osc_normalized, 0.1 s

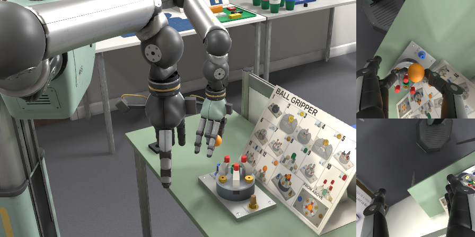R 361 -303 396, 0 0 -100, 0 100 0, 126, tips 0 -75 145, 23 74 147, 0 74 147, -23 74 147. L 464 166 165, -1 1 -100, 46 89 0, 32, tips 0 26 144, 23 -78 145, 0 -23 146, -23 -87 141. Base. Camera 440 -1092 897, -6 88 -46, 100 5 -4

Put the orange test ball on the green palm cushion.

[0.000, 0.000, 0.000, 0.000, 0.000, 0.000, -1.00, 0.000, 0.000, 0.000, 0.000, 0.000, 0.000, 0.000, 0.000, 0.000, 0.000, 0.000, 0.000, 0.107, -0.117, 0.013, 0.003, -0.001, -0.030, 0.72, 0.000, 0.000, 0.000, 0.000, 0.000, 0.000, 0.000, 0.000, 0.000, 0.000, -0.007, -0.004, 0.000, 0.000, 0.000]
